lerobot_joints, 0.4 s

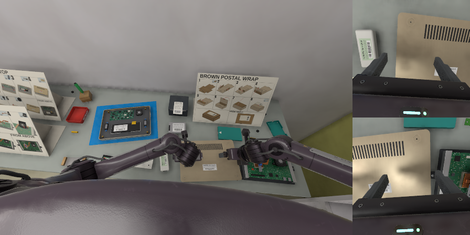R joints 34 66 -78 111 -39 -33 -75, 369 -244 98, 23 10 -97, 13 -99 -7, 100. L joints 18 17 -63 96 -52 -76 -57, 342 -28 98, 25 -3 -97, 12 -99 7, 100. Torso joints 917. Base. Camera 123 4 813, 52 5 -85, 9 -100 0
{"right_j1.pos": 34.5, "right_j2.pos": 66.1, "right_j3.pos": -78.3, "right_j4.pos": 110.6, "right_j5.pos": -38.9, "right_j6.pos": -33.2, "right_j7.pos": -74.5, "right_grip.pos": 91, "left_j1.pos": 18.3, "left_j2.pos": 16.7, "left_j3.pos": -63.3, "left_j4.pos": 96.3, "left_j5.pos": -52.0, "left_j6.pos": -75.5, "left_j7.pos": -56.6, "left_grip.pos": 91, "t1.pos": 917.2, "forward.pos": 0.0, "left.pos": 0.0, "turn_left.pos": 0.0}

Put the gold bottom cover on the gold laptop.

{"right_j1.pos": 33.6, "right_j2.pos": 65.2, "right_j3.pos": -78.9, "right_j4.pos": 108.3, "right_j5.pos": -36.7, "right_j6.pos": -32.6, "right_j7.pos": -76.5, "right_grip.pos": 91, "left_j1.pos": 20.7, "left_j2.pos": 17.0, "left_j3.pos": -67.3, "left_j4.pos": 94.1, "left_j5.pos": -48.4, "left_j6.pos": -73.1, "left_j7.pos": -56.7, "left_grip.pos": 91, "t1.pos": 917.0, "forward.pos": 0.0, "left.pos": 0.0, "turn_left.pos": 0.0}
